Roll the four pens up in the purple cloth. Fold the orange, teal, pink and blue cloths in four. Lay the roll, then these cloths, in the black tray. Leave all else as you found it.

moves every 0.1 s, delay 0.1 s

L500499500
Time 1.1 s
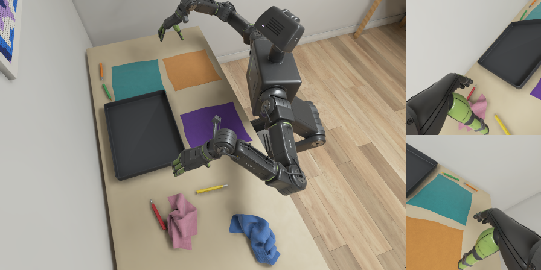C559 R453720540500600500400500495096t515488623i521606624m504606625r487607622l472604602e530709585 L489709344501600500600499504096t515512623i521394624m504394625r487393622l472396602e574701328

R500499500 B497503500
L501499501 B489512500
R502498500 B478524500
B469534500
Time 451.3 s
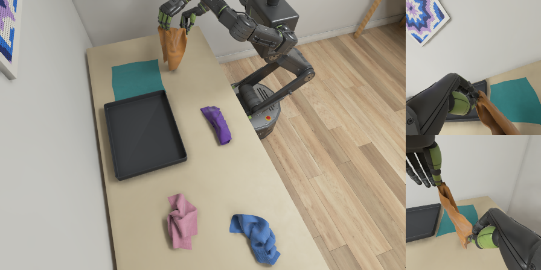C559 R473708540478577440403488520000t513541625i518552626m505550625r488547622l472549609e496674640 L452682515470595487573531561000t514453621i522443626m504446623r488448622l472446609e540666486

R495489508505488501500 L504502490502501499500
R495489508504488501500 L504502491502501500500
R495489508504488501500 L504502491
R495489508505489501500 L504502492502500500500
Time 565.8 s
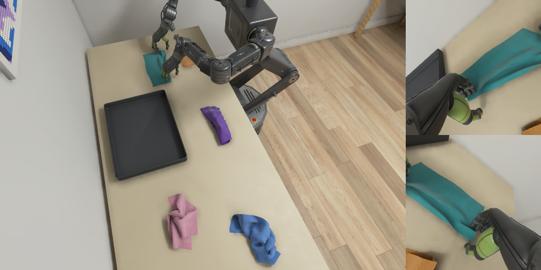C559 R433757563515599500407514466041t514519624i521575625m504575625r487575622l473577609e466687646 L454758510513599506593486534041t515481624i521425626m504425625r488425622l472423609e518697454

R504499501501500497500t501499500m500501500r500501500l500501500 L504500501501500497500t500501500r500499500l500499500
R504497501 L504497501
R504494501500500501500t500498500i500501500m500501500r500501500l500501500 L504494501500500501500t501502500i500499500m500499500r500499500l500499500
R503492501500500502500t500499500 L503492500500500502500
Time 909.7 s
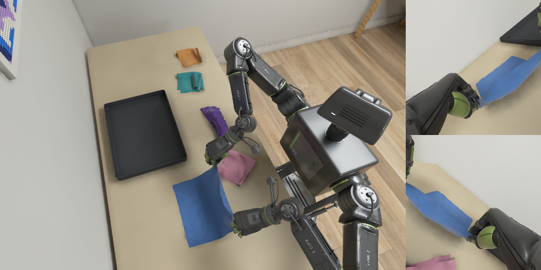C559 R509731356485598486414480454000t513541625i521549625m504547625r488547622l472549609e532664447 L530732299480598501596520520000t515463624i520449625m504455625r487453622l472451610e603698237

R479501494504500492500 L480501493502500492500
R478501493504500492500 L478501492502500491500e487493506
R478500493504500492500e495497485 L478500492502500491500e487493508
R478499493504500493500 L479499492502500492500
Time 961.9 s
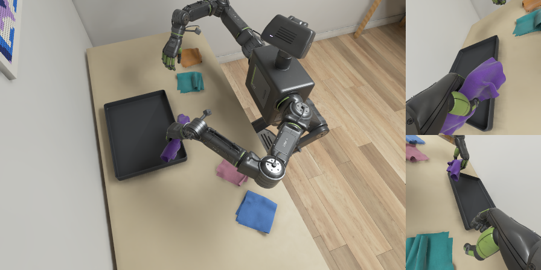C559 R461721492500600500454500411041t515519624i521575625m504575625r488576622l472578609e519690571 L472737392499600500582501443000t516456622i521441625m504442624r487445622l472442609e554693333

B501490492
B501490492
B502491493
B502492493
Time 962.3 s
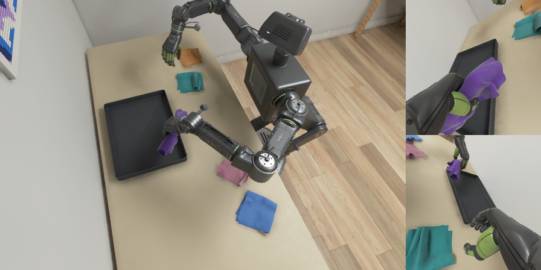C559 R461721499500600500452500412041t515519624i521575625m504575625r488576622l472578609e520690575 L470737398499600500581501441000t516456622i521441625m504442624r487445622l472442609e550693337

B501493494
B501495495
B501496497
B501497498
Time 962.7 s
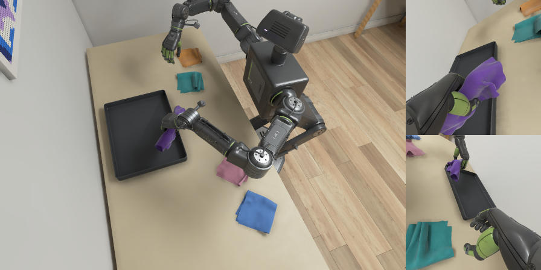C559 R460721503500600500451500413041t515519624i521575625m504575625r488576622l472578609e520690579 L467737402499600500580501440000t516456622i521441625m504442624r487445622l472442609e546693340

hold
B500499499
B500498498
B500497497
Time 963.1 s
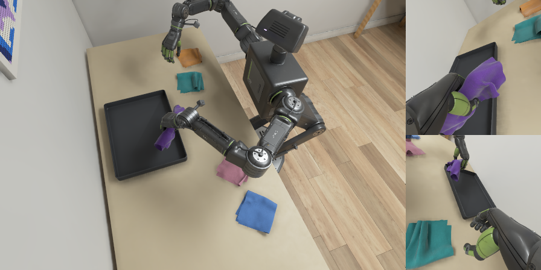C559 R460721504500600500450500413041t515519624i521575625m504575625r488576622l472578609e521690580 L466737403499600500580501440000t516456622i521441625m504442624r487445622l472442609e545693341

B501496496
B501494495
B501492494
B501492494
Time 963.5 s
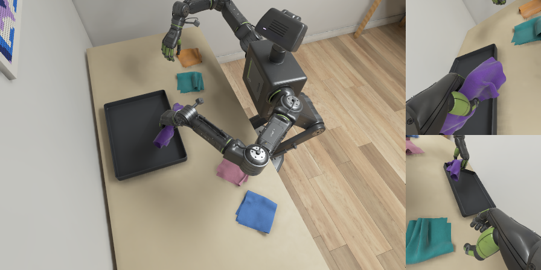C559 R459721508500600500449500414041t515519624i521575625m504575625r488576622l472578609e521690582 L465737406499600500579501439000t516456622i521441625m504442624r487445622l472442609e543693343

B502491493
B502490492
B502490492
B502490492
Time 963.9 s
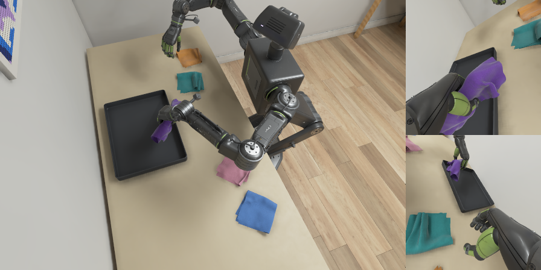C559 R458721515500600500447500415041t515519624i521575625m504575625r488576622l472578609e522690589 L461737414499600500578501437000t516456622i521441625m504442624r487445622l472442609e538693349

B502490492
B501491492
B501491493
B501492493
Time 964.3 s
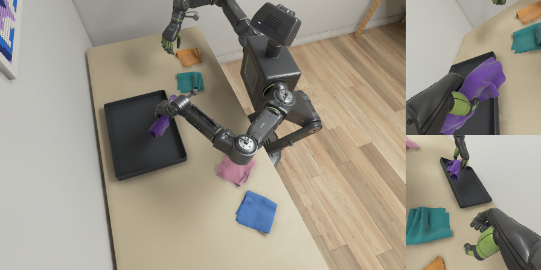C559 R458721521500600500445500416041t515519624i521575625m504575625r488576622l472578609e523690593 L459737420500600500576501435000t516456622i521441625m504442624r487445622l472442609e534693353

B502493494
B501494495
B501495497
B501497498
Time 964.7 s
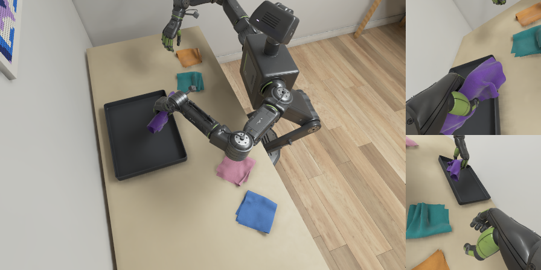C559 R458721526500600500444500417041t515519624i521575625m504575625r488576622l472578609e524690597 L457737425500600500575501434000t516456622i521441625m504442624r487445622l472442609e531693357

hold
B500500499
B500499498
B500497497
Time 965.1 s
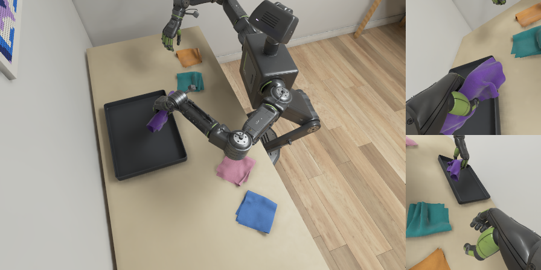C559 R458721527500600500443500418041t515519624i521575625m504575625r488576622l472578609e525690598 L456737426499600500575501434000t516456622i521441625m504442624r487445622l472442609e530693358

B501495496
B501493495
B501492494
B501492494
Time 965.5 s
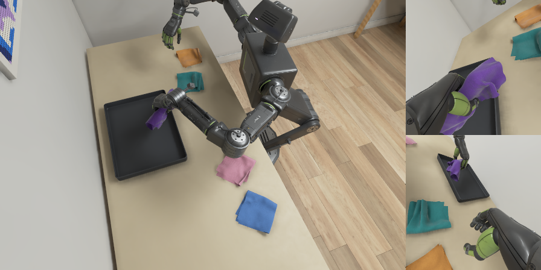C559 R458721531500600500442500418041t515519624i521575625m504575625r488576622l472578609e525690600 L455737429499600500574501433000t516456622i521441625m504442624r487445622l472442609e528693360

B502491493
B502490492
B502490491
B502490492
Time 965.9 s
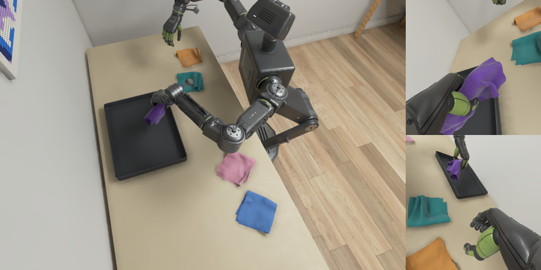C559 R458721537500600500441500420041t515519624i521575625m504575625r488576622l472578609e527690605 L453737436499600500572501431000t517456622i521441625m504442624r487445622l472442609e524693365

B502490492
B501491492
B501491492
B502492494
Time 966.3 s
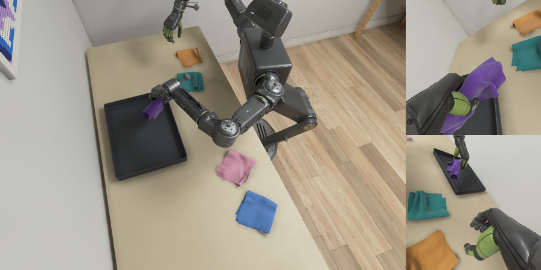C559 R458721545500600500438500421041t515519624i521575625m504575625r488576622l472578609e529690612 L450737444500600500570501429000t517456622i521441625m504442624r487445622l472442609e519693372

B502493495
B501494495
B500495496
B500497497
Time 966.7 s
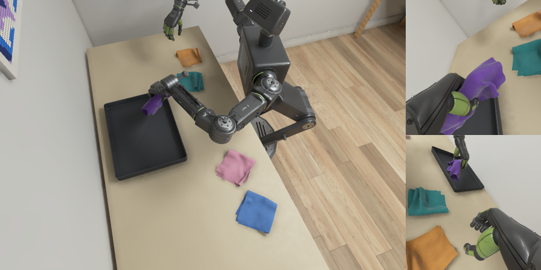C559 R458721550500600500437500422041t515519624i521575625m504575625r488576622l472578609e530690615 L448737449500600500569500428000t517456622i521441625m504442624r487445622l472442609e517693375

hold
B501499499
B501498499
B501496497
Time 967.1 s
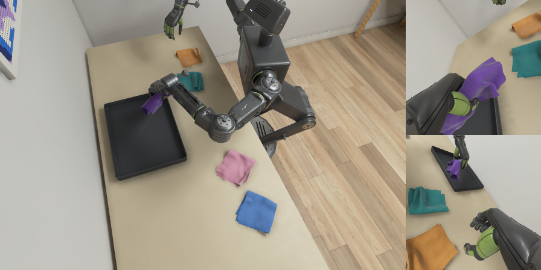C559 R458721550499600500437500422041t515519624i521575625m504575625r488576622l472578609e530690615 L448737449499600500569501428000t517456622i521441625m504443624r487445622l472442609e516693376

B501495495
B501493494
B501491493
B501490493
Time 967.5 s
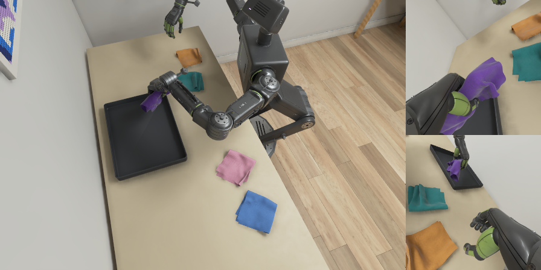C559 R458721555500600500436500423041t515519624i521575625m504575625r488576622l472578609e531690618 L447737454499600500568501427000t517456622i521441625m504443624r487445622l472442609e514693378

B502491492
B502491492
B502491492
B501491493
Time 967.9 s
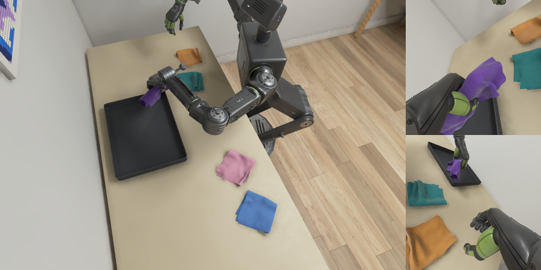C559 R458721561500600500434500425041t515519624i521575625m504575625r488576622l472578609e533690623 L445737461500600500566501425000t517456622i521441625m504442624r487445622l472442609e510693384

B501492494
B501494496
B501496497
hold
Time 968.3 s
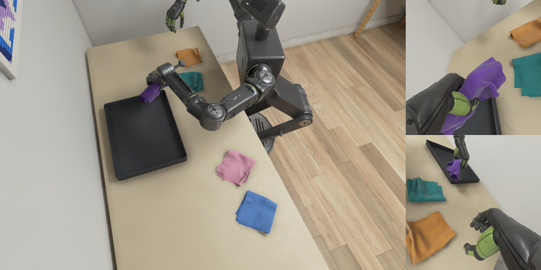C559 R459721567500600500433500426041t515519624i521575625m504575625r488576622l472578609e535690628 L444737466499600500565501424000t517456622i521441625m504442624r487445622l472442609e507693389

hold
hold
hold
hold
